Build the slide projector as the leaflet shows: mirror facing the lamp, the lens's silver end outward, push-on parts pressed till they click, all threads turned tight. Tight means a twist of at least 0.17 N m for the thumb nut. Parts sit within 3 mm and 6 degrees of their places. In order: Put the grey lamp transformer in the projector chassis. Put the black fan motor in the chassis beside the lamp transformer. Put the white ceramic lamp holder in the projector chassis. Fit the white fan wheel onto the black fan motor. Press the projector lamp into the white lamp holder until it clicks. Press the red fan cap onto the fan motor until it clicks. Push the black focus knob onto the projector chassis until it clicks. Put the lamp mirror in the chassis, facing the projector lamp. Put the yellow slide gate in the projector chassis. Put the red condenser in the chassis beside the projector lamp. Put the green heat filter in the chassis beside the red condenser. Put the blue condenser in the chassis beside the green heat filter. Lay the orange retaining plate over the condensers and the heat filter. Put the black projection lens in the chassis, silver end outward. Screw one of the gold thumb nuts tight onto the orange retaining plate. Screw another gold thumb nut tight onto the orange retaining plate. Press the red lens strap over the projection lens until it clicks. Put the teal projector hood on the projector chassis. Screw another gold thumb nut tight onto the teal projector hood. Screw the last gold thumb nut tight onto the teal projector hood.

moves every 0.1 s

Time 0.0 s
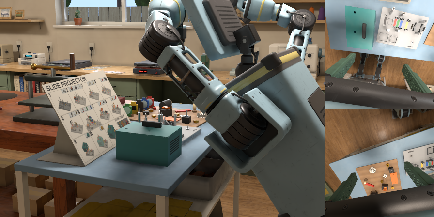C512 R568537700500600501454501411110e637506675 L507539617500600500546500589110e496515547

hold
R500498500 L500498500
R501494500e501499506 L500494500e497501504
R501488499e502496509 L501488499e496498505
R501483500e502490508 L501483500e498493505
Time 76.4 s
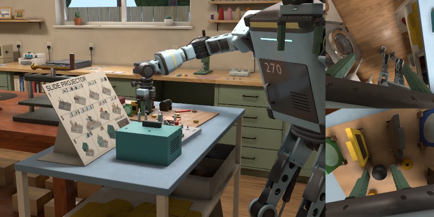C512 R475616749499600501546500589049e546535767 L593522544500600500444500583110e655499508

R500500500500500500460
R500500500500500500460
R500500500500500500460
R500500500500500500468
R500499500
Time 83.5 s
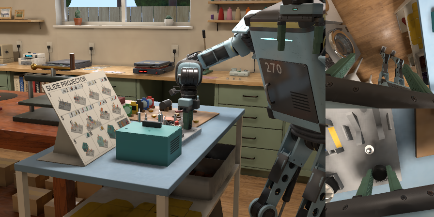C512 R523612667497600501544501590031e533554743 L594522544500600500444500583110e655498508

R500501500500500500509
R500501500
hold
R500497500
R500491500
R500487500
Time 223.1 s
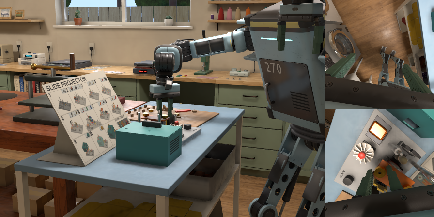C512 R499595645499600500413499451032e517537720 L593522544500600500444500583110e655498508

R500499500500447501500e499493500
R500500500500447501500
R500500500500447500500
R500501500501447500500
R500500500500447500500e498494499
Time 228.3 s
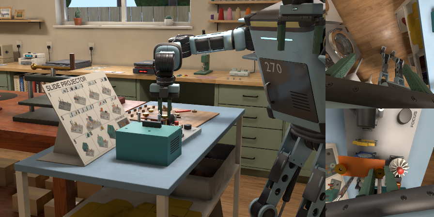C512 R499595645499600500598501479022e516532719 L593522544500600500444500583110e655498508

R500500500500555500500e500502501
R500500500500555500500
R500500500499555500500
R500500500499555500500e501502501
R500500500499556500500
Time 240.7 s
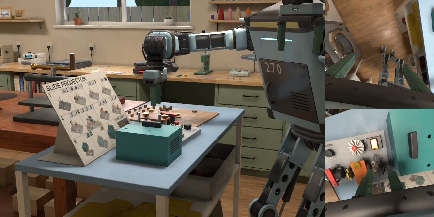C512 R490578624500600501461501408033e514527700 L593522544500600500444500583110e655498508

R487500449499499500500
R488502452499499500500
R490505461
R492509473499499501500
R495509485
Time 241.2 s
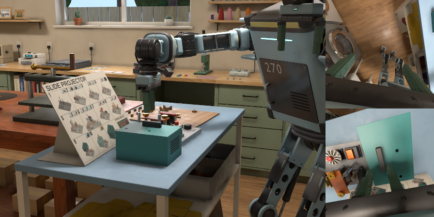C512 R485580604500600500463500407033e519527674 L593522544500600500444500583110e655498508

hold
R499501499
hold
hold
R504506498501500501500
R507513496
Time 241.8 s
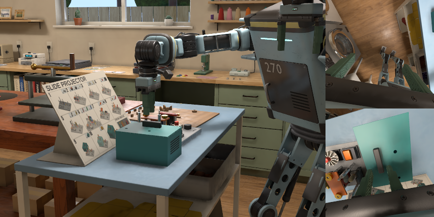C512 R485581603500600500463500407033e520528672 L593522544500600500444500583110e655498508

R507520496e502507499
R504522498500501500500
R502521499
R501516500
R500508500
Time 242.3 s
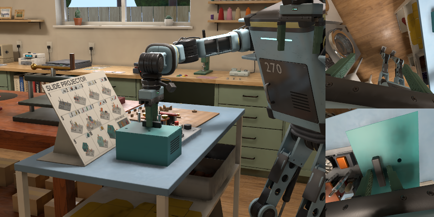C512 R487591602499600501462500407033e521532671 L593522544500600500444500583110e655498508

hold
hold
hold
R500500500500500500467
hold
hold
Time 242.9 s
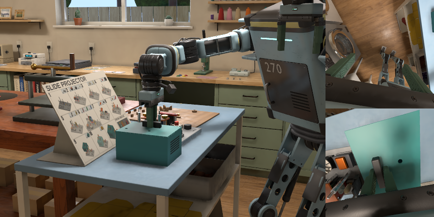C512 R487592602499600501462500407018e521533671 L593522544500600500444500583110e655498508

hold
R500495500
R500487500
R499474500
R500461501
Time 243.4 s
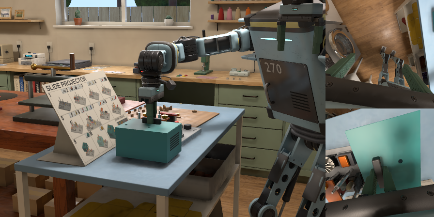C512 R487587602499600501462501407015e520530672 L593522544500600500444500583110e655498508

R501452504
R502448507e495473509
R502448512e495472515
R504449518e494474519
R506456527500501500500
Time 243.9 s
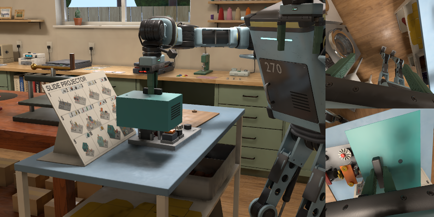C512 R488561607499600501462500408015e517517678 L593522544500600500444500583110e655498508

R509464537500502500500
R510476546
R511488551500502499500e495498556
R511499552499502499500e498495557
R511505550500502499500e502497555
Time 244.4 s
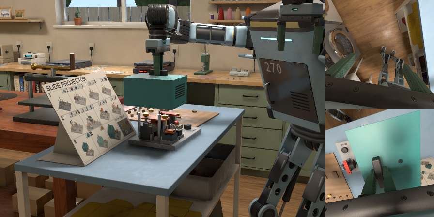C512 R493550631499600500459500409015e514513703 L593522544500600500444500583110e655498508

R510509540500502499500e503503542
R507513526e503507528
R503513513500501500500
R501506505
hold
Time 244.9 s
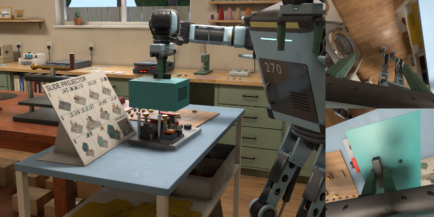C512 R496556644500600500457500410015e515515717 L593522544500600500444500583110e655499508

hold
hold
R501503498
R501508498
R501511499
R500511500
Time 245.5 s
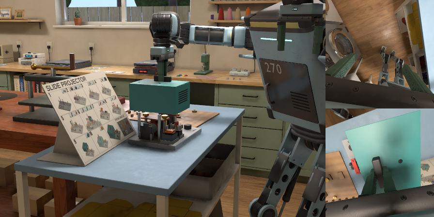C512 R497559643500600500457500410015e515517717 L593522544500600500444500583110e655499508

R500514500
R500517500
R500515500
R500511499
R500512499
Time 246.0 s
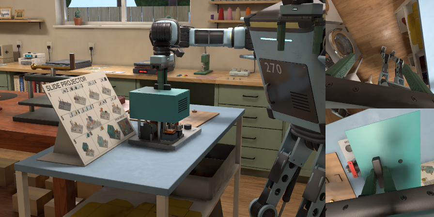C512 R496567643500600500457500410015e515521718 L593522544500600500444500583110e655499508

R500516500
R500521500
R500523500e501508501
R501524500e501507501
R500522500
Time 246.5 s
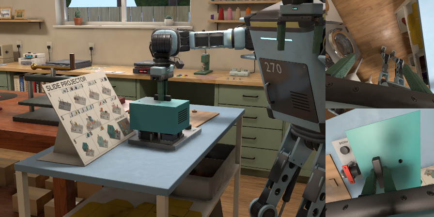C512 R496577643500600500457500410015e515525718 L593522544500600500444500583110e655498508

R500518500
R500511500
R500507500
R500508500
R500508500
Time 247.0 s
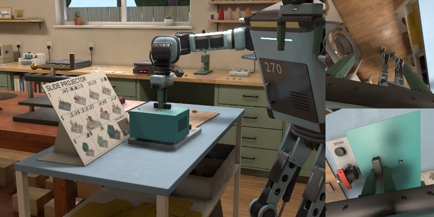C512 R496585643500600500457500410015e516528718 L593522544500600500444500583110e655498508

R500506500
R500503500
hold
hold
R500502500500500500526
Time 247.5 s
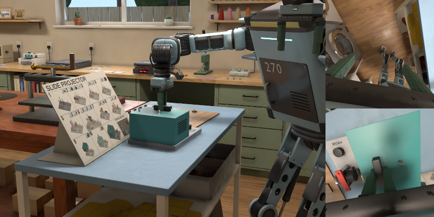C512 R496587643499600500457500410015e516529718 L593522544500600500444500583110e655498508

hold
hold
hold
R500498500
R500491501
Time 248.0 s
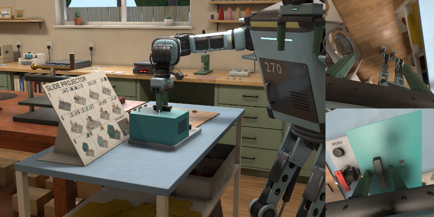C512 R496587643499600500457500410041e516529718 L593522544500600500444500583110e655498508

R500482504500499500500
R498474514500495500500
R497472526500492500500
R494480539500488500500
R493490547500485500500e513491540
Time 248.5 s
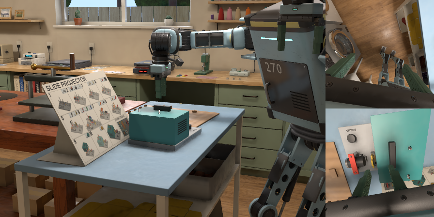C512 R494576656499600500470500404041e518525727 L593522544500600500444500583110e655498508

R493499551500484500500
R493504552500484500500
R493509552500484499500
R493512551500484500500
R493515550500484500500
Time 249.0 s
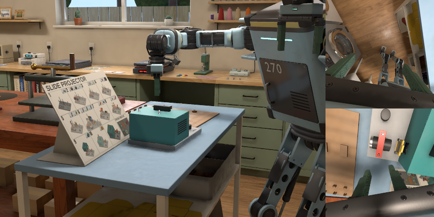C512 R491579681499600500497500400041e528524749 L593522544500600500444500583110e655498508

R493515550500484500500
R493516549500484500500
R493518549500484500500
R493519549500485500500
R494518549500485500500
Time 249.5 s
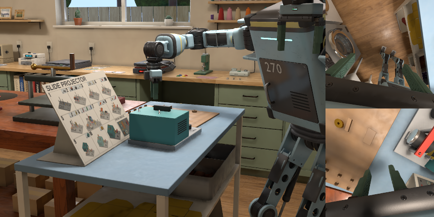C512 R486589711500600499528499404041e540525763 L593522544500600500444500583110e655498508

R493518549500484500500
R493518549500484500500
R493519549500485501500
R493519549501485501500
R493518549501484500500
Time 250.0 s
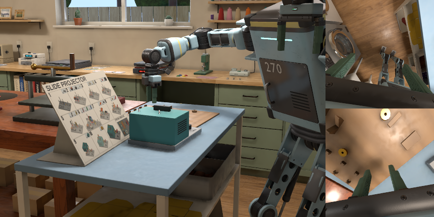C512 R482599737500600500555500416041e549524770 L593522544500600500444500583110e655498508

R493518548500484500500
R494518546500485500500
R494516542500487501500
R495512533500489501500
R497509523500492500500
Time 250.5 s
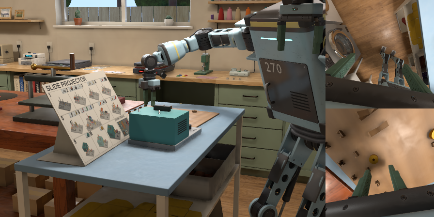C512 R479607759500600500573500432041e551525772 L593522544500600500444500583110e655498508

R498505511
hold
hold
R500499500
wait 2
R504508505501500501500
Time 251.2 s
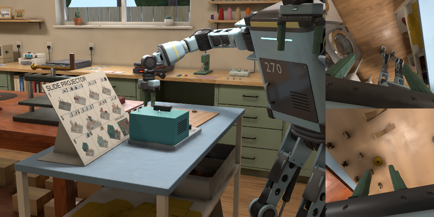C512 R479608760500600500574500433041e550525771 L593522544500600500444500583110e655498508

R507516510
R506520508
R503519503
R500512500
R500504500
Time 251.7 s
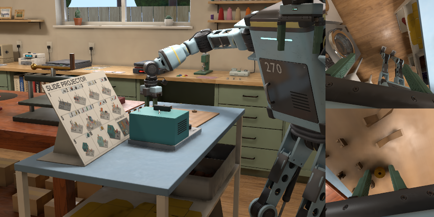C512 R481616763500600501574501433041e550527771 L593522544500600500444500583110e655498508

hold
hold
R500500500500500500460
hold
hold
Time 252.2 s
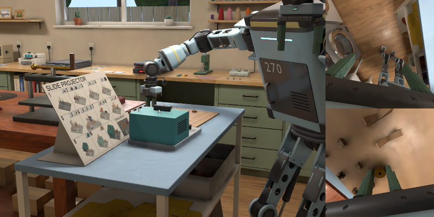C512 R481616763499600501574501433024e550527771 L593522544500600500444500583110e655498508

hold
R500498499
R500491497500499500500
R499482493500496500500
R498476481500491500500
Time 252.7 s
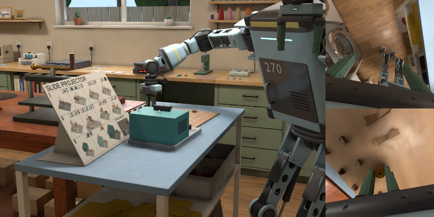C512 R481612762499600500576501435023e551526772 L593522544500600500444500583110e655498508

R498475468501486500500
R498479460501482500500
R498483458500481500500
R497486457499480500500
R497487457500480500500
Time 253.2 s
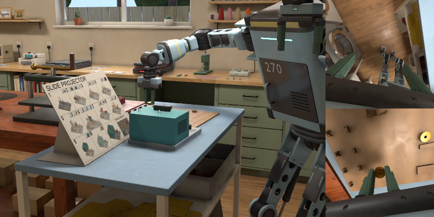C512 R480601742498600501592502462023e549525770 L593522544500600500444500583110e655498508

R498488457500481499500
R497488457500481500500
R497488457500480500500
R497488457500480500500e483501485
R497488457499481500500
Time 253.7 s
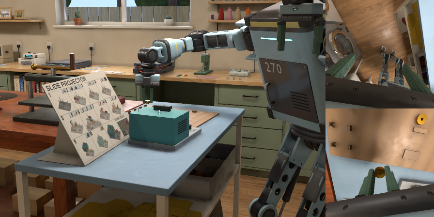C512 R479595718499600501600501498023e540527763 L593522544500600500444500583110e655498508

R498487457500481499500
R498488457500481499500
R497488457500481500500
R497488457500481500500
R497488458500480500500
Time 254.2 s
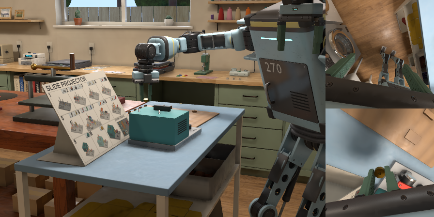C512 R477588695499600501594500533023e530529751 L593522544500600500444500583110e655498508

R497488458499480500500
R497488457499481500500e482497471
R498488457500481500500e482495469
R497487457500481500500
R497488457500480500500
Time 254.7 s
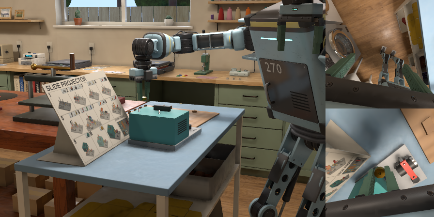C512 R476583675499600500579500562023e521528735 L593523544500600500444500583110e655498508

R497487457500481500500
R498489457499481500500
R498491457499481500500
R497494459500482500500
R498499463500483500500
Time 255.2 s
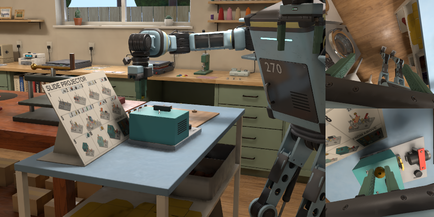C512 R475577651500600500552500585023e515527715 L593522544500600500444500583110e655498508

R499507474500487501500
R499512484500490501500
R499509493499479500500e499500493
R499503498499464500500e500497499
R500499500499457500500
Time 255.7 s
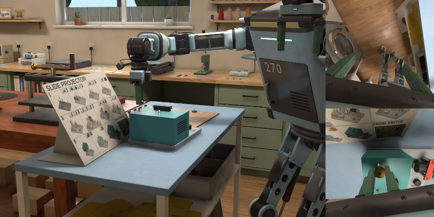C512 R475580641500600500520500598023e514527707 L593522544500600500444500583110e655498508

R501500500500456500500
R500501500500456500500
R500500500500459500500
R500500500500474500500
hold
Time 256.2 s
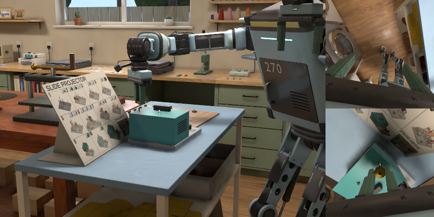C512 R475580641500600500444500583023e514528707 L593522544500600500444500583110e655498508

R500500500
hold
R500500500500498500500e500496501
R500500500499487500500
R500499500499477500500
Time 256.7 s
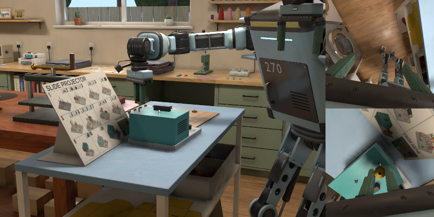C512 R475580641500600500434500575023e514527707 L593522544500600500444500583110e655498508

R499501499500479500500
R498502498500487501500
R497505498500492501500
R497506499500494501500
R499508500
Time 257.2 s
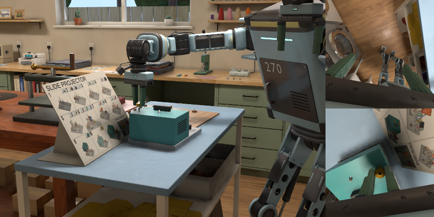C512 R474582640499600500419499559023e514528706 L593522544500600500444500583110e655498508

R500509500
R500510500
R500509500499504500500
R500506500499522500500
R500502500500542499500e500500500
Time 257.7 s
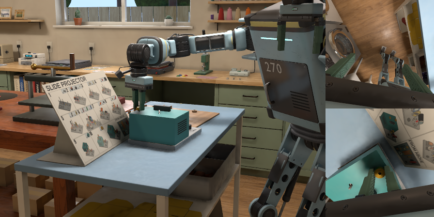C512 R473586640498600499434499575023e514530707 L593522544500600500444500583110e655498508

R500502500500552499500
R500502500500554499500
R500502500500555499500
R500502500499555499500
R500502501499555500500e500501501
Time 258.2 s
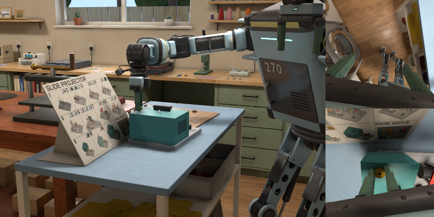C512 R473586641499600500517501599023e515531706 L594522544500600500444500583110e655498508

R500502501500555500500
R500502501500555499500
R500502500500554499500
R500502500500554499500e500502501
R500502501500555500500
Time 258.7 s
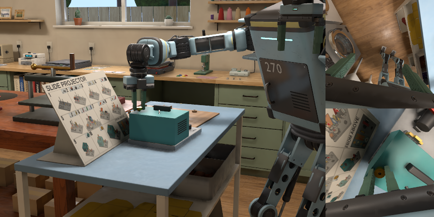C512 R474586641499600499592501539023e515532707 L594522544500600500444500583110e655498508

R500502501500555499500
R500502501500555499500
R500502500500554499500
R500502500500554499500e501501500
R500502500500555499500
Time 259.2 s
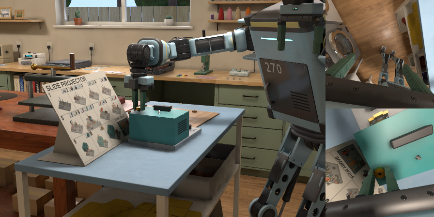C512 R474586641499600500577501436023e515534706 L594522544500600500444500583110e655498508

R500501500500555499500
R500501500500554499500
R500501500499554500500
R500501500499554500500e500502501
R500501500500555499500
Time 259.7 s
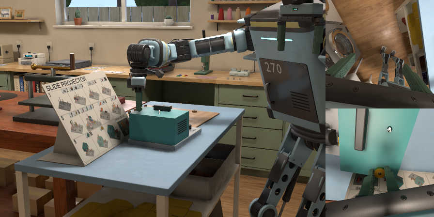C512 R474586640499600500488499401023e515535706 L593522544500600500444500583110e655498508

R500501500499555499500
R500501500500554500500
R500501500500554500500
R500501500500554500500e501503500
R500501500500554499500
